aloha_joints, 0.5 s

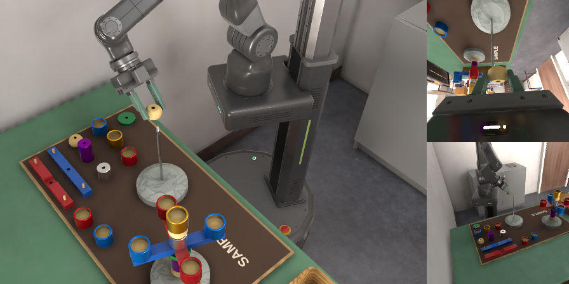R joints -23 27 87 42 76 69, 412 258 291, -33 57 -75, -87 -50 0, 43. Torso joints 489. Base. Camera 516 1183 1147, -19 -66 -73, -97 26 2
[-0.407, 0.476, 1.522, 0.740, 1.326, 1.202, 0.39, 0.489, 0.000, 0.000, 0.000]

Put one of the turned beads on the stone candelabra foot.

[-0.466, 0.497, 1.505, 0.754, 1.287, 1.238, 0.30, 0.489, 0.000, 0.000, 0.000]
